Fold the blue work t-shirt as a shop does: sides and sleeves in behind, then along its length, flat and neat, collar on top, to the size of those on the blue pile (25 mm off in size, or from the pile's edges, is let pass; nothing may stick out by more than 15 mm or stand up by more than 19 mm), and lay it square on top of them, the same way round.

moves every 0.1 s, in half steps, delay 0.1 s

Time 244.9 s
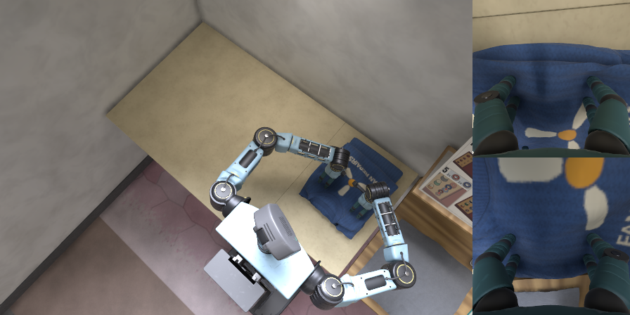C570 R599913336501600500573499569106t519440631i519561631m481561631r481440631e605853260 L567913369501600501573499569105t519561631i519440631m481440632r481561631e493843383

Rt499500501 Lm500499499r500499500
hold
Lt499499500
Li500499500
Ri500500499
hold
Rt501500500r500499499
hold
Lt500500501
Lt501500501i500501500
Rm500498500
hold
Rr500500501 Lt500499500
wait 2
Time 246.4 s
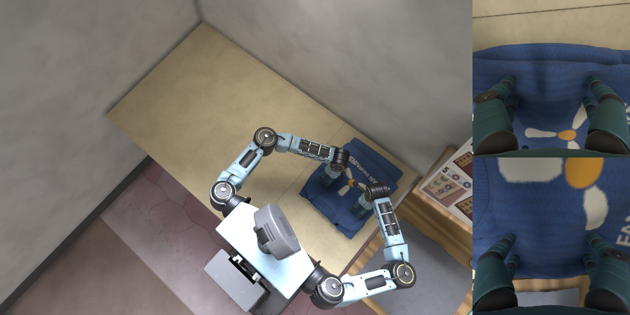C570 R599913336501600500573499569106t519439631i519561631m481560631r481439631e605853260 L567913369501600501573499569105t519560632i519440631m481439631r481560631e493843383

R504504502i500500501 L502504504m500501500
R508504506t499501499m500498501 L504504506t500499499
R510504510500498502500 L508504508498498500500
R512504512 L508504510
R514504514r500501500 L510504510i500500501r500501501
R514500514500498500500 L510502510500498500500t500501500r500501500
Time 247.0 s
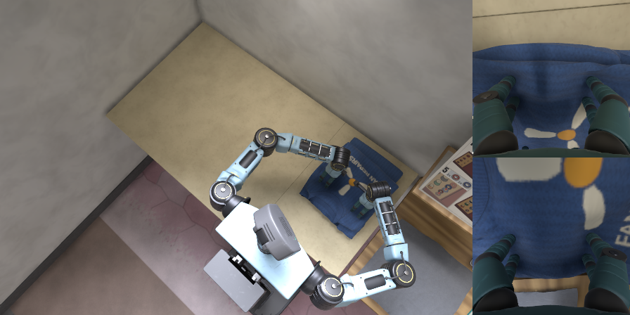C570 R600913337500600500572500569105t518439630i519560632m481559631r481439631e605853261 L568913370500600500572499569104t519560631i519439631m481439631r481560631e494844382

R514500514t500501501i500501499m500501500 L510502510500498500500m500500501r500502500
R514500514500496498500 L510502512500496500500e514494492
R514500514m500502500 L512502512
R512500514t501501501i500502499r500502501 L512500512i500503500r500502499
R510500510m500502500r500503501 Lm500502500r500502499
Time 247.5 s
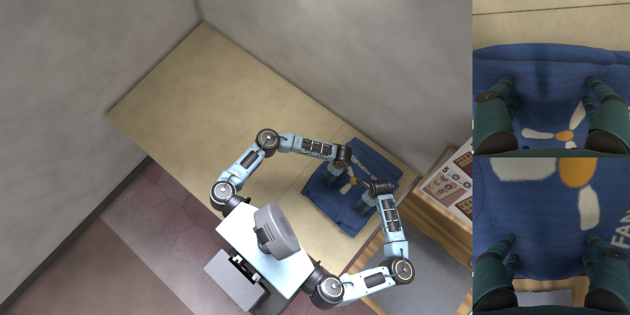C570 R603913339500600500571500570105t518439631i519560631m481559632r481438631e604852263 L570913372500600500571500570106t519560631i519438631m481438631r481560632e496843381

Rm500502499 Lt500501501r500503499
Rm500503499 Lm500503500
Lt500502501i500502501
Ri500501500 Lm500502501
Rm500502499r500503500
Li500504501m500505501r500498501
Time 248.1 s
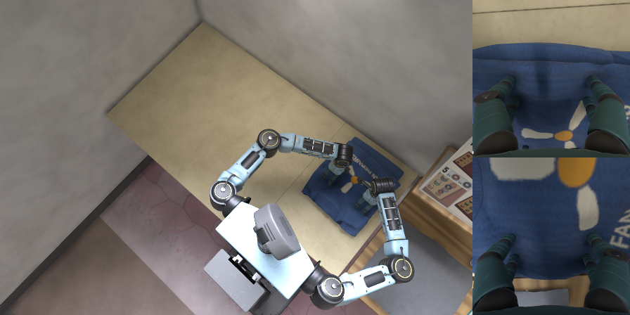C570 R604913340500600500571500570106t519439631i519561631m481561631r481439631e604852264 L571913373500600500571500570105t519561632i519440631m481440631r481561631e496843381

Lt500493502i500514503m500514503r500487503
Lt500485503i500525503m500525503r500475504
Lt500479502i500534501m500533501r500466502
Rt499502500r500501501 Lt500486501i500524500m500524500r500476501
Rm500500499 Lt500495499i500509499m500509499r500490499
Rm500499500 Lt500492496i500506496m500507496r500493495
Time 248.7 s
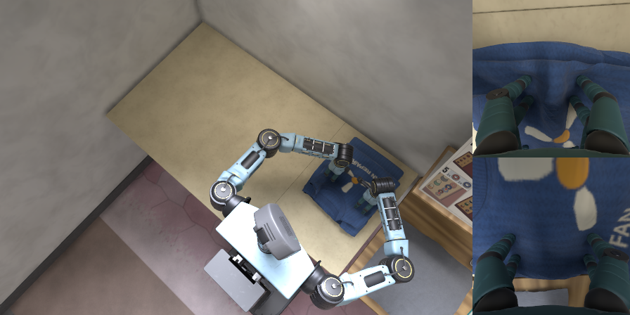C570 R604913341500600500571500570106t519439631i519561631m481562631r481440631e604852264 L571913373500600500571500570061t519544635i519466634m481466634r481536635e496843381

Lt500489496i500506496m500506496r500493495
Lt500492497i500504497m500504497r500496497
Lt500493499i500505499m500504499r500496499
Rt501500500r500501500 Lt500495500m500503500r500497500
Ri500500501m500500501 Lt500496500i500502500m500502500r500498500
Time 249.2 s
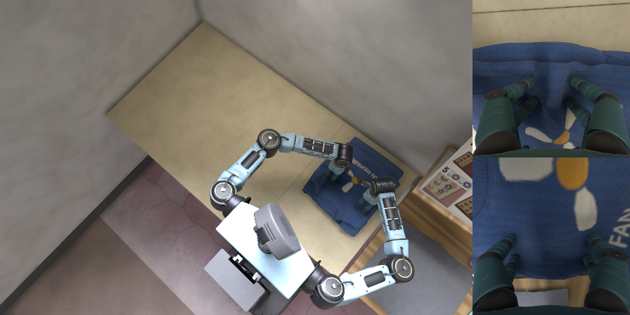C570 R604913341500600500571500570105t518440631i519561631m481560631r481440631e604852264 L571913373500600500571500571047t519534631i519471631m481472630r481530631e496843381

Li500502500m500502500
Lt500498500
hold
Rt499500500i500500499r500500501 Lt500499500
Rm500501500
Rt499499500
Rr500501500 Lm500501500
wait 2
Rt501501501m500500499
Li500501500
Rr500502500
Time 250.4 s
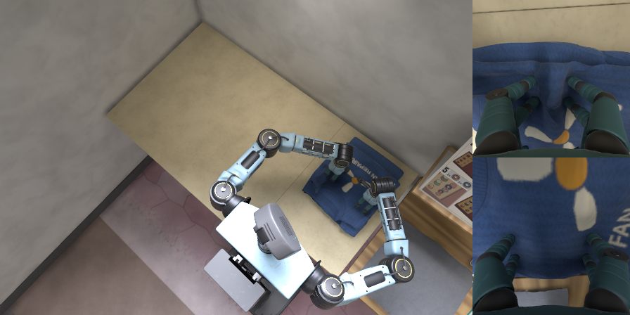C570 R604913341500600500571500570106t519439631i519560631m481560631r481439631e604852264 L571913373500600500571500570042t519530631i519472631m481473631r481529631e496843381

Rt500501500m500501499
hold
R498502500 L498502500
R498504500m500501500 L498506500
R498508500 L498508500
R500508500 L498508500
Rr500501501 L500506500
L500506500
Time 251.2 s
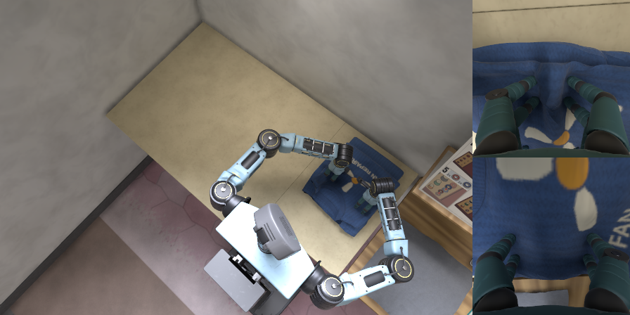C570 R604914341500600500571500570105t519440631i519561631m481561631r481440631e604853264 L571914373500600500571500570043t519530631i519472631m481473631r481529631e496843381

R502504502 L502506502
R504504504500498500500 L502504504500498500500
R506504506 L504504504
R508504508m500500501 L504504506
R508504510t500501500 L506504506
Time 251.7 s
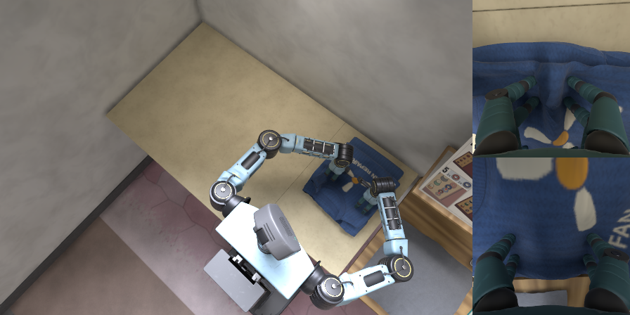C570 R605914341500600500570500571105t519439631i519560631m481561631r481439631e603853265 L572914374500600500570500571043t519530631i519471631m481472631r481528631e497843380

R510502510500498500500 L508504508500498500500
R512502512m500501500 L508504508
R514504512i500501500 L510504510
R516504514502498500500m500502499r500503500 L512504512500498500500
R516504516502496500500i500502500 L512504512502496500500
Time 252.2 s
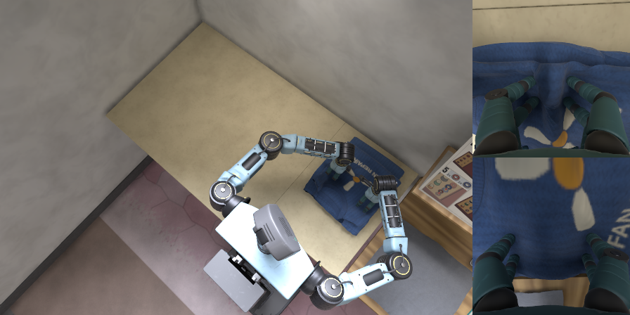C570 R606914343500600500570501572105t519439631i519560631m481559632r481438631e603852267 L573914375500600500570500572043t519530631i519471631m481472631r481527631e498843379

R516502514 L512504512
Rt499502500m500503499r500503501
Ri500502500
Ri500502500m500503499
Rt500502501m500503499r500503501
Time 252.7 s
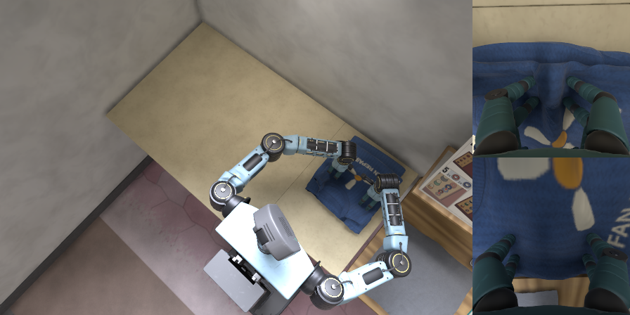C570 R609914345499600500569500573105t518439630i519560632m481560631r481439631e602852269 L575914377500600500569500573043t519529631i519471631m481472631r481527630e500844377

hold
R502504502
Ri500502499r500503501
hold
hold
hold
Ri500501499
Rt501501501
hold
hold
Rt500502501i500501500
hold
hold
Rt500502500
hold
Rm500501499r500502501
hold
hold
hold
Rt499502500i500501500m500502500
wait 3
Rm500501500
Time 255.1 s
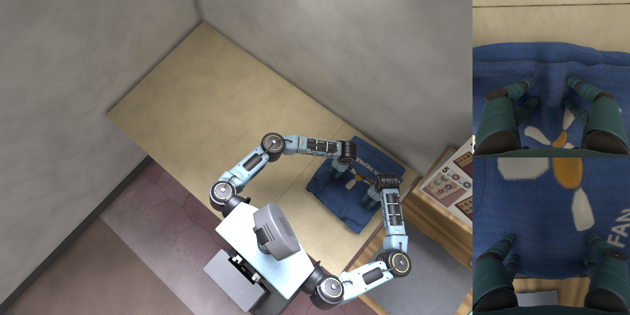C570 R609914345499600500569500573105t518440631i519561631m481561631r481439631e602852269 L575914377500600500569500573043t519529631i519471631m481472631r481527630e500844377

Rt500501501
hold
hold
hold
hold
Rt501501500
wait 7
Rt499501500
Rr500503500
hold
Rt500501501
hold
hold
Rr500502501
hold
hold
Rr500502501
hold
Rt500501500
hold
Rr500502501
hold
hold
Rt500502500
hold
hold
R502502504t500495500i500507499m500508499r500495500 L502502504t500503501i500500501m500499501r500503501
Rt500494500i500508499m500509499r500494500 L504502506t500515503i500487503m500486503r500516503
R504502506t500494501i500508499m500509499r500494500 L506502506t500530502i500471502m500470502r500532502
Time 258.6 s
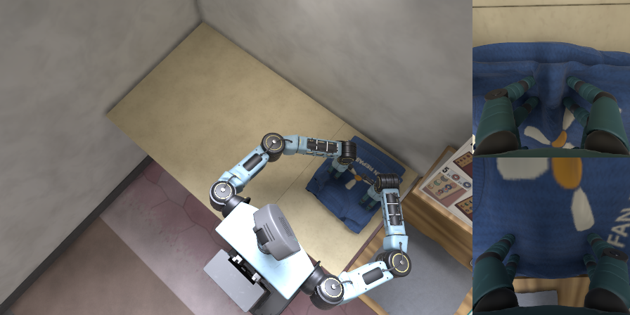C570 R609914345500600500569500573110t518437631i519563631m481563631r481437631e602852269 L575914377500600500569500573045t519530631i519469631m481471631r481528631e500844377

R506504506t500497500i500506499m500506499r500496500 L506502506t500533500i500466499m500465499r500536500
R506502506 L506504506t500529496i500469496m500468496r500534496
R506502504500498498500m500501500 L504504506t500521494i500476493m500475493r500528493
R504502504i500501500 L504504506500498500500t500514494i500483493m500483493r500522492
R506502506t501501501i500499501m500499500r500501500 L504502506t500509496i500489495m500489495r500516493
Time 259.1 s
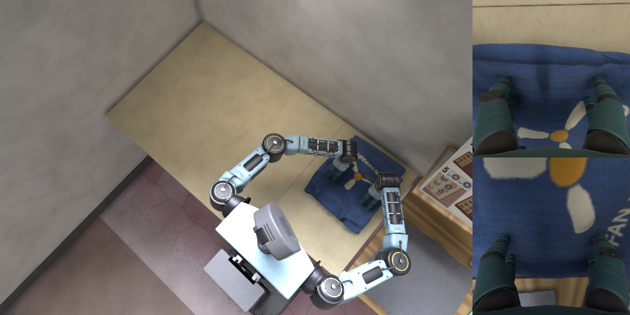C570 R610914346500600500568500573112t518432630i519570630m481569631r481432631e602852270 L576914378500600501569499573112t519569630i519432630m481431630r481566631e501844376

L504502506t500504498
R506502506t500502502i500498501m500499500r500502500 L504502506t500501500i500498500m500498500r500505498
Rt500503501i500498500r500503500 L506502506t500498501i500502502m500502502r500501500
R506502506i500498500 L506500506t500497501i500505502m500505502r500498501
R506502506500498500500t500504500m500500499r500503500 L506500506t500496502i500507503m500507503r500496502
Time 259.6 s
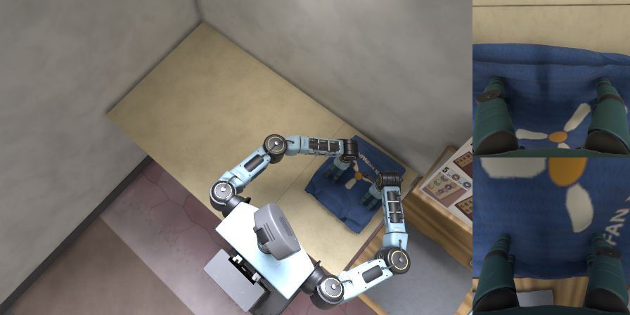C570 R611914347500600500568500573112t519432631i519567631m481567631r481432630e601852271 L577914379500600501568499573112t518573629i519424627m481424627r481576627e502844376

R506502506r500503500 L504500506t500496502i500508503m500508503r500495502
R506504506i500499499m500500499r500503501 L504500506500498500500t500496502i500508503m500507503r500494502
R504502506t499502501i500500499r500503501 L504502506t500496501i500507503m500507502r500494502
R506502506t499502501 L506502506i500507503m500506502r500495502
R506502506 L506502506t500498500i500506502m500506501r500495501
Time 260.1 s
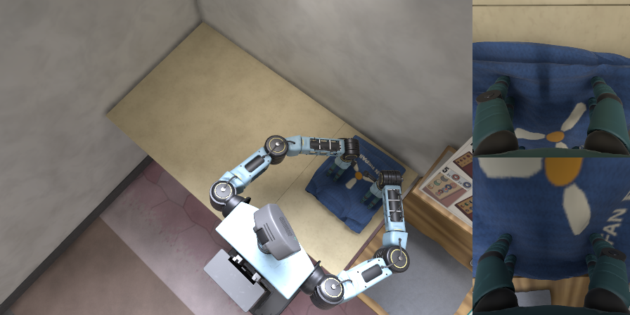C570 R612914348500600500567500574112t519434631i519565631m481565631r481434630e601852272 L578914380500600501568499574112t518566631i519432630m481432630r481569630e503844374

Rr500503502 Lr500496502
R504502506i500501500 L504502506r500496501
R504502506i500502500m500502500 L504502506498498500500i500503501m500502501
R506502506500498500500 L504502506r500497501
R506502506 L504502506t501501500m500501501
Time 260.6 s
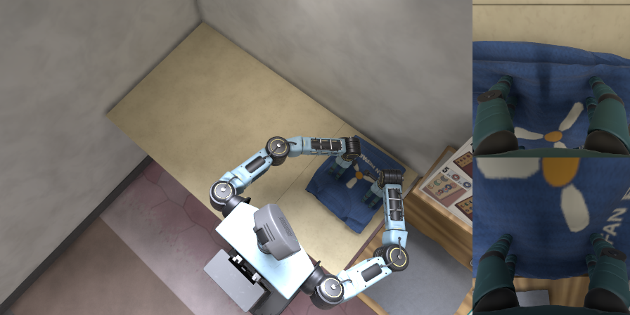C570 R613914349500600500567500574112t518434631i519565631m481565631r481434631e600851274 L579914381500600500567500574112t518564631i519435631m481436631r481565631e505844373

R506502506 L506502506t501502500
R506502506m500502499 L506502506i500502501m500501501
R506502506 L504502506m500501501r500499501
Rt501501501r500502501 L502502504t500502499
Li500502501m500501501
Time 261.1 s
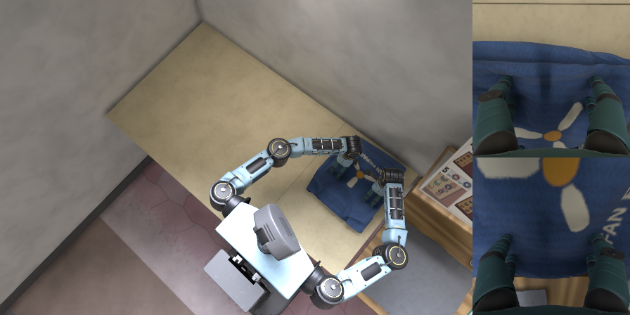C570 R614914350500600500567500574112t518435631i519566631m481566631r481434631e600851275 L580914382500600500567500574112t519565632i519435631m481435631r481565632e506844372

Lt500503499m500501500r500501500
Rt500501500
Lm500501500
hold
Li500502500
Lm500500501
Lt499501499i500501500m500500501r500501499
Lm500501500
Lt499500499i500501501m500501500
Rm500501500
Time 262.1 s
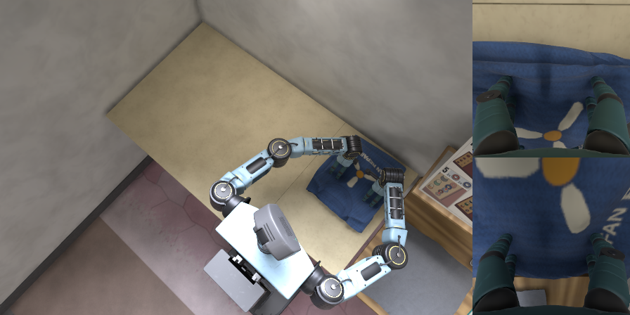C570 R614914350500600500567500574112t519434631i519566631m481566631r481434631e600851275 L581914382500600500567500574112t518567631i519434631m481434632r481566631e506844371

hold
Lt500501500m500501500
hold
Rr500503500 Lt501501500
hold
Lt501500500
Ri500502499 Lr500501500
Rr500502501
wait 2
Rt499500500i500501500
hold
Lr500502499
Lt499500500
hold
Ri500501500
Rt501501501i500500499r500502502
Ri500499500 Lr500501500
Rm500500499 Lt500500501
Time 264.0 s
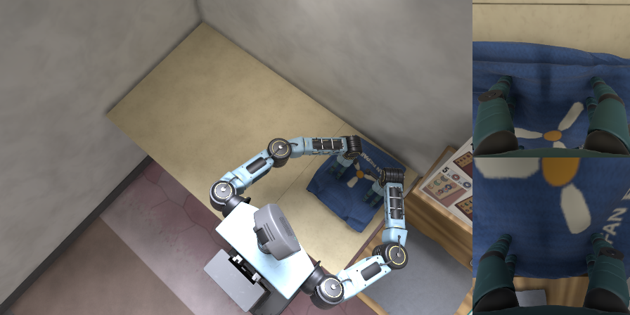C570 R614914350500600500567500574112t518433631i519566631m481566631r481434631e600851275 L581914382500600500567500574112t518566631i519434631m481434631r481566631e506844371

Rr500502501 Lm500502501
Rt500502500i500501500 Li500502500
R500496500502500498500m500501499 L500496500
R498482500504500496500 L498484500502500498500
R494468498506500494500r500502500 L496472500t501500499
